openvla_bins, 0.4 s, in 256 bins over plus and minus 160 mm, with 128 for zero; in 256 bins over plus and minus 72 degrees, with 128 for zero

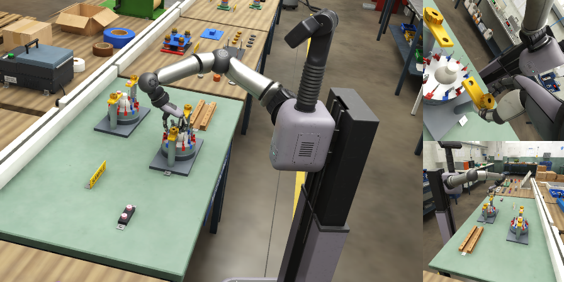R -136 -43 1666, -11 86 50, 99 10 6, 35, tips 12 15 104, 20 63 105, 6 63 106, -8 34 55. Base. Camera 1000, 11 -85 -51

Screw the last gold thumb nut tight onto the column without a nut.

128 128 128 129 128 128 102 128 130 128 128 126 128 128 125 127 128 128 128 128 128 128
